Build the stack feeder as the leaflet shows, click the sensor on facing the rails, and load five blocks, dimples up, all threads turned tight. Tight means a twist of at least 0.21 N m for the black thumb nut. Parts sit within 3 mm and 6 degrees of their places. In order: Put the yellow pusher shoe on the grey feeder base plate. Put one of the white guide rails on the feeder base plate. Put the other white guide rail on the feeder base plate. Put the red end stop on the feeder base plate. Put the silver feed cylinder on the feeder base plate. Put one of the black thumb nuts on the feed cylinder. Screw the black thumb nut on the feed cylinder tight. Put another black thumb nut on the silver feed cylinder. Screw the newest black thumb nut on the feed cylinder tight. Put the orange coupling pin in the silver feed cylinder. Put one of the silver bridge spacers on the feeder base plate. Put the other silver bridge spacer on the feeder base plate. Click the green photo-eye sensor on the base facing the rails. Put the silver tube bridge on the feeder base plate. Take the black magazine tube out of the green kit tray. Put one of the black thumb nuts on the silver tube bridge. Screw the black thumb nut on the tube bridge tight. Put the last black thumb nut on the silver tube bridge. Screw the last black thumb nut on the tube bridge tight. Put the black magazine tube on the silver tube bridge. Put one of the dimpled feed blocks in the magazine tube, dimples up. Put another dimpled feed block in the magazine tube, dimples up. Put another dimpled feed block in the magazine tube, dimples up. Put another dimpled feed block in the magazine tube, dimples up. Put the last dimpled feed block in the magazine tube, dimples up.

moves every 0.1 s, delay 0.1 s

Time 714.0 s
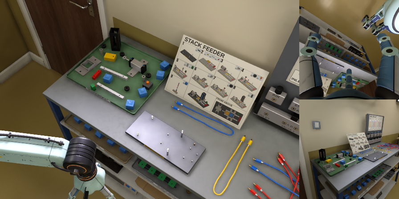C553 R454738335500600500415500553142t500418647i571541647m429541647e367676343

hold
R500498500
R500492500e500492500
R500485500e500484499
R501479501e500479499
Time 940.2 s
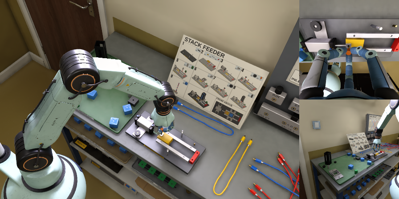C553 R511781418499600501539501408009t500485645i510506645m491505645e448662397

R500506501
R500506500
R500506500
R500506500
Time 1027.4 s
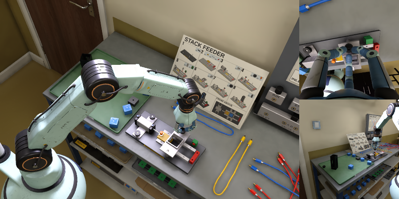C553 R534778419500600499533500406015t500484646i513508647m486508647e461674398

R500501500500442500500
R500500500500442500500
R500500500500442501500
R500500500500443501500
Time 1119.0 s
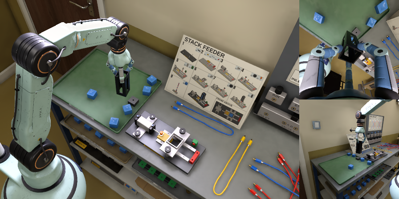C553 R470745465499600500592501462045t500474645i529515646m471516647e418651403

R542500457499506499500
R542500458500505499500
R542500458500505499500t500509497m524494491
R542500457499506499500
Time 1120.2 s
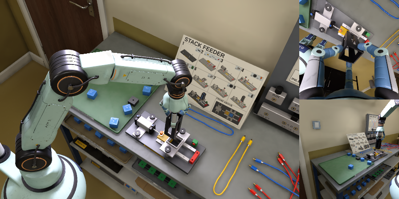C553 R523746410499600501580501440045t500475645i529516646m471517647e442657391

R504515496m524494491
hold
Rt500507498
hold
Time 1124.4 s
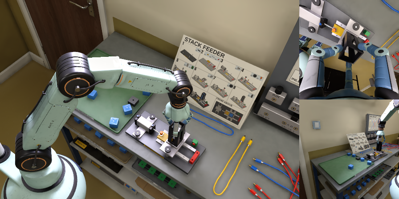C553 R525757409502600498579497439049t500473646i530517647m469517647e446660392

Rm493505500
Rt500491501i503502500m497503500
Rm501500500
hold
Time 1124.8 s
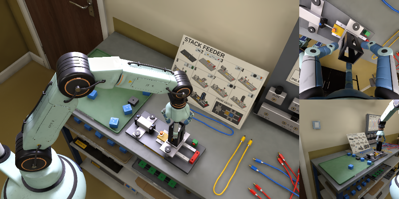C553 R525757409502600498579497439067t500461646i537521647m462521647e446660392

hold
R491479504500494500500t500505500i496498500m505497500
R479462509500486500500
R463472516500477501500t500501500i499499500m501499500
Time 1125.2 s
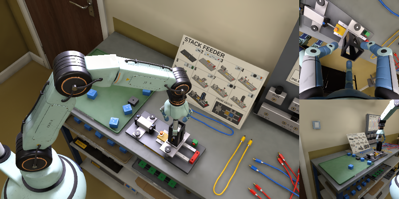C553 R523751410502600498583497444062t500462647i534520647m466520647e444658391

R450491522499469501500t500505499i494496499m506496498
R446500524499466501500t500501500i498499500m501499500
R445500525500465502500
R445500524500465502500
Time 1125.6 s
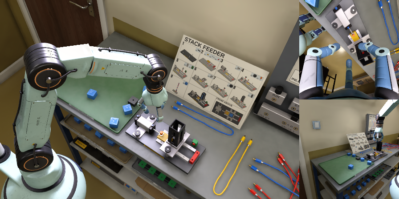C553 R498747421502600498600498494055t500465647i531518646m469517647e423649390

R445501524500465502500t500499500
R445501524500465502500
R445502525500465501500
R448509523500466501500
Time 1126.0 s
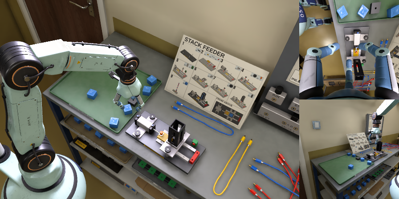C553 R477747430502600499591499540056t500464647i531518647m469518647e412646388

R452520522500465502500
R464536517500464502500
R479550510501465502500
R491556505501466502500
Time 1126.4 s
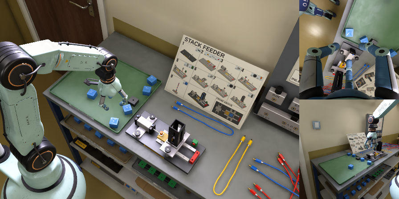C553 R458762439501600499552500585056t500464647i531518647m469518647e409646389

R497556502501468501500
R499546500501478500500
R500535500500488500500
R500520500500495500500
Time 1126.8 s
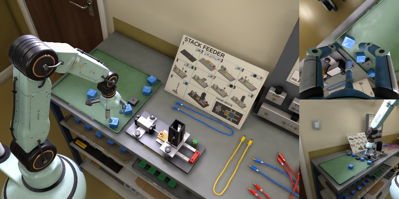C553 R457782439500600500520500598056t500464647i531518647m469518647e420651401

hold
hold
hold
hold
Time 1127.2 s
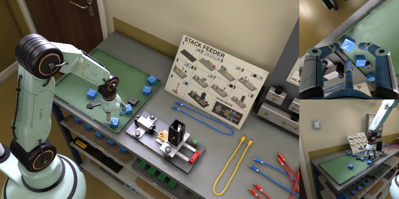C553 R457784439500600500518500598056t500464647i531518647m469518647e421651402

hold
R500507500500499500500
R500515501
R500519501
R500518500
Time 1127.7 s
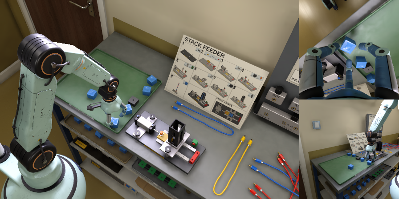C553 R457787439500600500518500598056t500464647i531518647m469518647e423653404

R500514500
R500509500
hold
hold
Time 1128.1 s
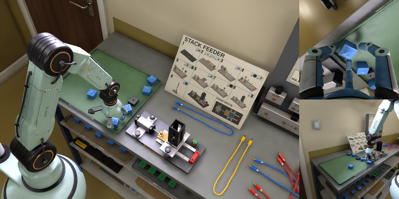C553 R457794439500600500518500598056t500464647i531518647m469518647e426655408

hold
Rt500512500i490494500m511494500
hold
Rt500512500i489494500m512494500
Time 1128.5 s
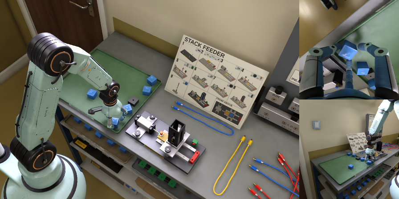C553 R457794439500600500518500598045t500470647i527516647m473515647e426655408

Rt500501499i498499499m503499498
Rt500504498i494496497m507496496
Rt500507496i490494495m511494494
Rm510494496
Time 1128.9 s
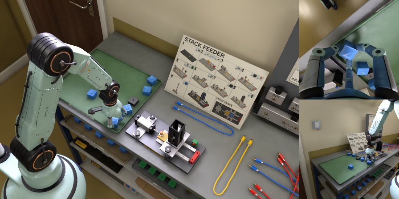C553 R457794439500600500518500598040t500473647i525514647m476514647e426655408

Ri490496496
hold
Rm510495497
hold
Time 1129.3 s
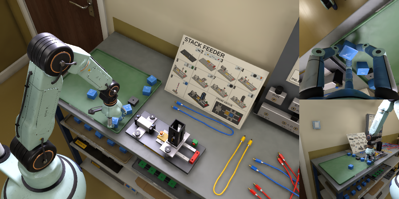C553 R457794439500600500518500598040t500473646i525514646m475513647e426655408

R500486500500499500500
R500461500500496500500
R500444499500492500500
R499439499500487500500
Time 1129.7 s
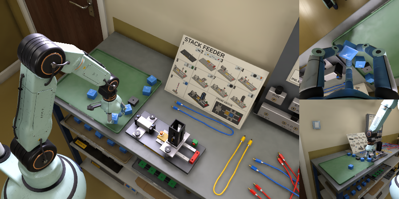C553 R457779439500600500511500599040t500473646i525514646m475514647e418649399

R500439500500484500500
R501440500499483501500
R507442497499483501500
R517446492499483500500
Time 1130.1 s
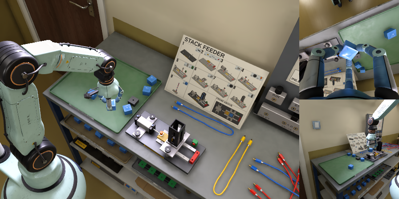C553 R458753439500600500486500599040t500473646i525514646m475514647e406645385

R530457486499483500500
R544474480499484500500
R554487476499483500500
R556496475500483500500
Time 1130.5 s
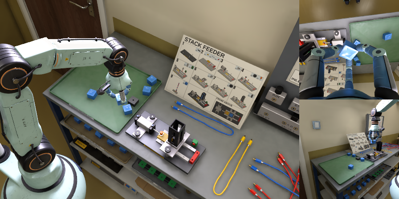C553 R472740432500600500465500594040t500473646i525514646m475514647e406644384

R555500475500483500500
R556501474499483499500
R557501474499484498500t500506498i491495497m511496496
R557501474499483499500
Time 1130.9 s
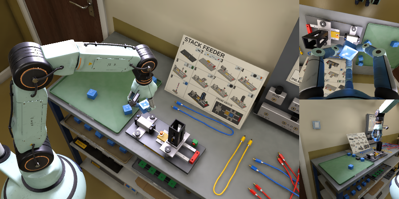C553 R500739420499600501440499580040t500473646i525514646m475514647e423649389

R555501475499483499500
R555501475500484499500
R544508480500487499500
R527519488500492499500
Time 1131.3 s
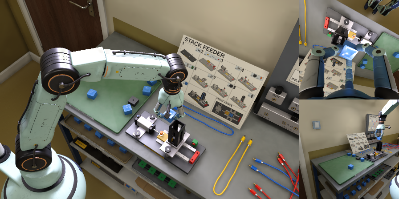C553 R522740409499600501423499564040t500473646i525514646m476514647e440656390

R512520495499496499500
R504510498
R500503499500500499500
R500500500
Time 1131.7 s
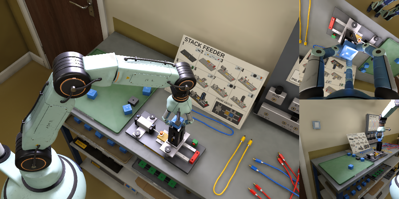C553 R525746408499600500420500561040t500473646i525514646m476514647e444658390

hold
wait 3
R500501500i489496496m510495496
R501503500500501501500
R501505500
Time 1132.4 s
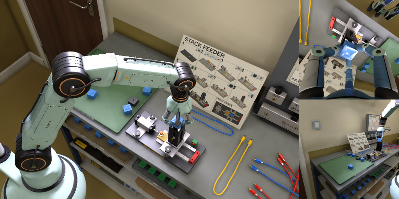C553 R525746408500600500421500561040t500473646i525514646m476514647e443658390

R501506500501500501500
R500505500
R500505500
R500505500
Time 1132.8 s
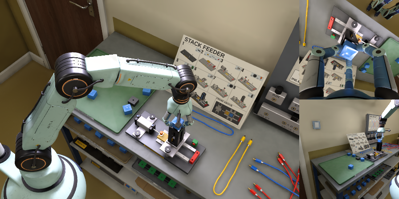C553 R525748408498600501421498561040t500473646i525514646m475514647e445659390

R500506500
R500506500
R500506500
R500505500
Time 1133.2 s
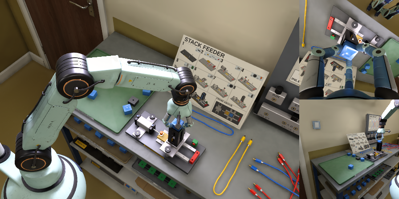C553 R525751408498600501421498561040t500473646i525514646m475514647e446659390

hold
hold
Ri490496497m510496497
Rt500503500i495498499m505498499
Rt500499500i501500500m499500500
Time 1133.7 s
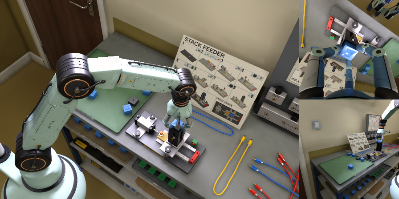C553 R525752408498600501421498561040t500473646i525514646m475514647e446660390

Rt500498500i502501500m498501500
Rt500496500i504502500m496502500
Rt500494500i505503500m495503500
Ri505503500m496503500
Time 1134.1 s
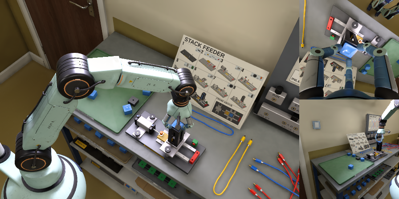C553 R525752408498600501421498561049t500468647i529516647m471516647e446660390

Ri502502500m498502500
hold
Ri499500500
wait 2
Rt500493500i506503500m494503500
hold
Rt500494500
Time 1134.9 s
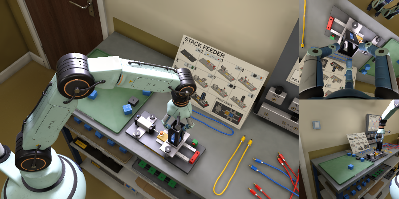C553 R525752408498600501421498561056t500464646i531518647m468518647e446660390

hold
Rm499501500
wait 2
R501510499499500499500
R502519498499500498500
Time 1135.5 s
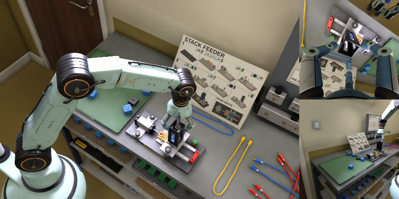C553 R525752408499600501421498561067t500458646i536521647m464521647e446660391

R502514498
hold
hold
hold
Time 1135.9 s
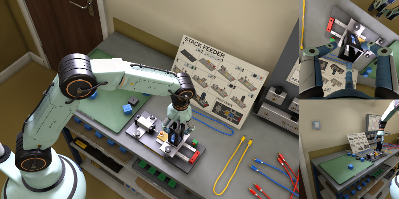C553 R526757407500600500421500561068t500458646i536521647m464521647e447660391

Rt500506500i495497500m506497500
Rt500512500i490494500m511494500
Rt500512500i490494500m511494500
Rt500512500i489494500m511493500
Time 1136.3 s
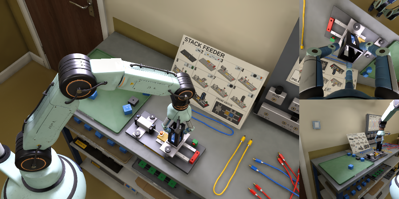C553 R526757407500600500421500561053t500466647i531518647m470517647e447660391

Rt500512500i500501499m500501499
R500501500t500502499i493497498m507497497
Rt500506496i485492494m516492493
Rt500509495i477487491m524487490
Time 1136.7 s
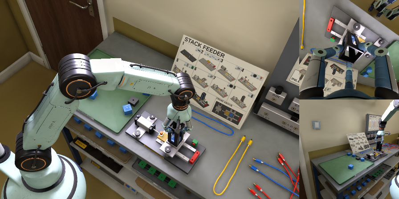C553 R526757407500600500421500561047t500473646i530516647m470516647e447660391

Rt500512495i477489491
Ri477491491m523491491
Ri477492491
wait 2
R500499500503500504500
R501499500505500507500
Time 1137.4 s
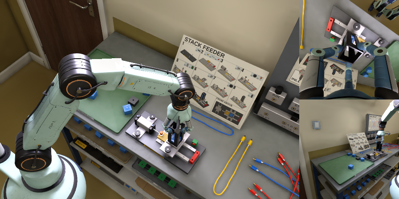C553 R526757408499600501421499561045t500474646i529514647m471514646e447660391

R501500499504500505500i476492491m524492491
R500500500501500502500
R499500501497500502500
R499500501493499502500
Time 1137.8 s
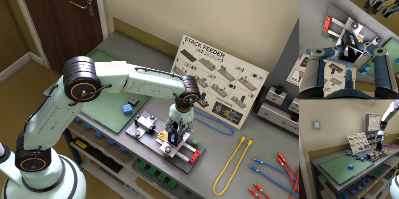C553 R526757407493600504421492561045t500474645i529515647m471515647e450662390

R499500501492499500500t500510496i476492490m524493491
R499500500493500497500
R499500499494500495500
R499500499496500493500i476493491
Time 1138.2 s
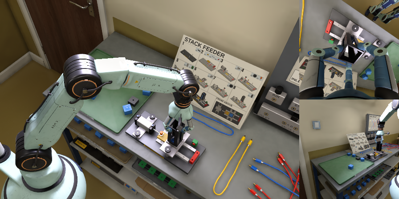C553 R526757408497600493421502561045t500474645i529515647m471515646e449662393

R499500499500500492500
R499500499503499493500
R500500500505499495500
R501501500507500497500
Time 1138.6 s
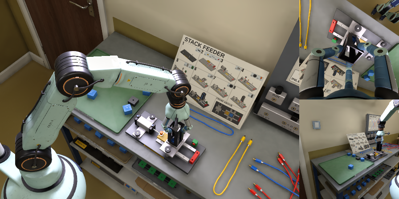C553 R526757407506600496421508561045t500475645i529515646m471515646e445659392

R501500500508500499500
R501500499508500502500t500509497i476494492m525493491
R501501500506500505500m526492490
R501501501503500507500
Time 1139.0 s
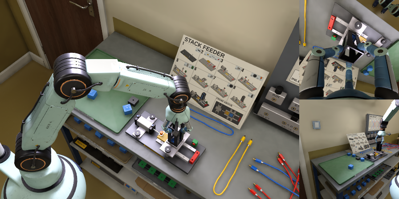C553 R526757407504600506421500561044t500475645i529515646m471516647e444658389

R501501501497500504500
R500501502493500500500t500507497i475495491m525493490
R499501501495500499500
hold
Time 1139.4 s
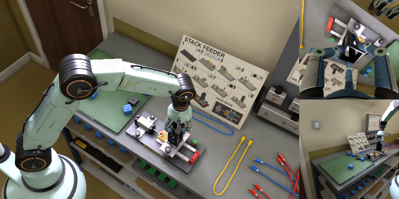C553 R526757408500600500421500561044t500475645i529516646m471516647e447660391

hold
R500501500t500505499i481495494m518493494
R500501500499500500500t500502500i493499499m507498499
Rt500499500i501501500m499501500
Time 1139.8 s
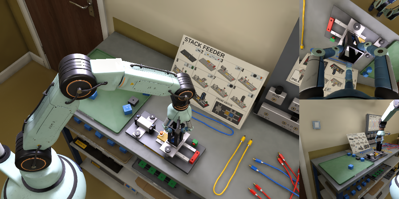C553 R526757407500600500421500561045t500475645i529516646m471515647e447660391

Rt500497500i503502500m498502500
Rt500495500i504503500m496503500
Rt500487501i508505500m493505500
Ri505504500
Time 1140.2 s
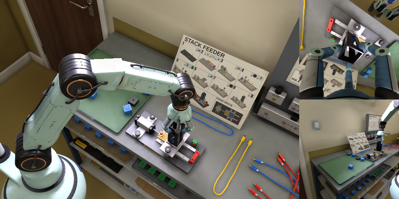C553 R526758407500600500421500561057t500468646i534519647m466519647e447661391

Rt500492501i502502500m498502500
Rt500496501i499500500
hold
Rt500499500
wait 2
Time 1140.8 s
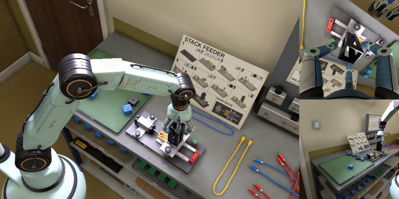C553 R526757407500600500421500561066t500459647i536520647m464521647e447661391

R499490500
R499482500
R500487500
R500497500
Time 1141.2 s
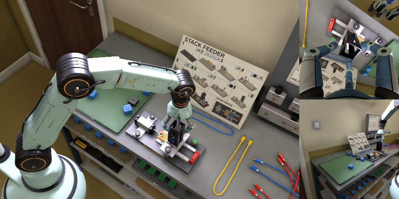C553 R526753407501600500421501561066t500459647i536520647m464521647e446660391

hold
R500500500
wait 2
R495487514500499500500t500505500i495498500m505497500
R488476529500497500500t500504500i495497499m506497499
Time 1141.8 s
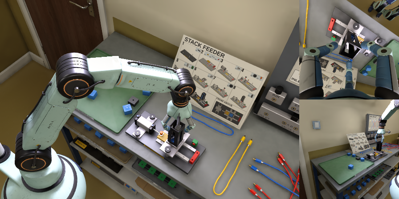C553 R526752407500600500421500561066t500459647i536520647m464521647e446659390

R482482542500495500500t500504500i496498500m504498500
R479494550500494500500t500506499i493496498m508496498
R479500553500494501500t500501500i499500500m500500499
R478500554501494501500m499501500
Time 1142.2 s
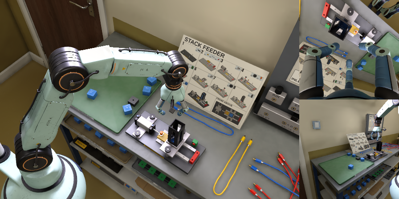C553 R519746424501600499417501556054t500465646i530517646m470517647e441658396

R478500554501493500500
R478500553501493500500
R478500553501494501500
R479500553501494501500
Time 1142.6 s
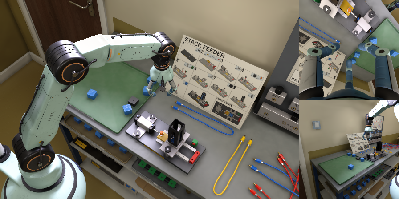C553 R509746448500600499412501547055t500465647i530518646m469518646e438659404

R479501553501494500500i501500500
R478504553501494500500
R479513549500494500500
R482526544500493500500
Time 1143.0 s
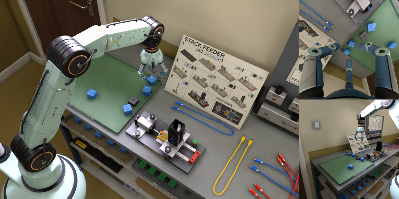C553 R500746472500600499408500539055t500465647i531518646m469518647e437664415

R489540530501493500500
R494551516501494501500
R498555506501494501500
R499553501501494500500
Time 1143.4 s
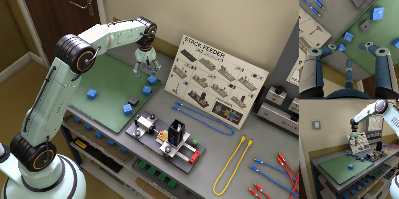C553 R494763486500600499404500530055t500465647i531518646m469518647e439672425

R500545499501496499500
R500533500501498499500
R500518500
hold
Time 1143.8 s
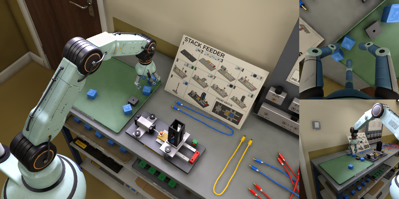C553 R494783486500600500403500523055t500465647i531518646m469518647e443678429

R500500499
hold
hold
hold
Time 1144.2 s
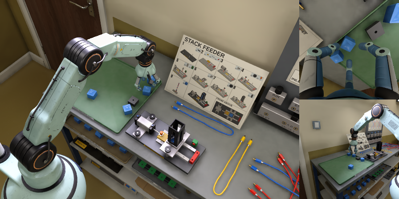C553 R494784486500600500403500523055t500465647i531518646m469518647e443678429

R500507500
R499515500
R499520500
R500519501
